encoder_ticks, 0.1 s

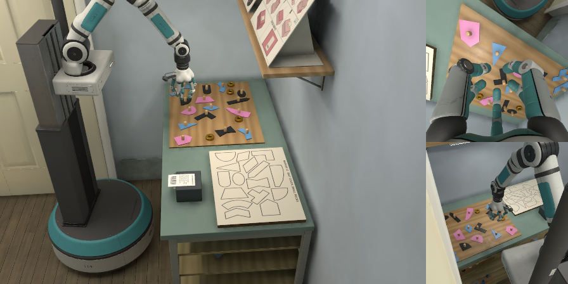R joints -12 31 115 0 34 -60, 525 103 205, 0 0 -100, 31 95 0, 46, tips 0 -31 147, 29 -9 146, 18 25 146, -18 25 146, -30 -10 147. Torso joints 804. Base. Camera 803 -1808 1353, -6 80 -60, 100 6 -1
1908,2406,3354,2050,2430,1368,46,0,-31,147,29,-9,146,18,25,146,-18,25,146,-30,-10,147,804,0,0,2048

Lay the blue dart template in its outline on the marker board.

1908,2401,3354,2049,2435,1369,46,0,-31,147,30,-9,146,18,26,147,-18,26,147,-30,-9,146,779,0,0,2048
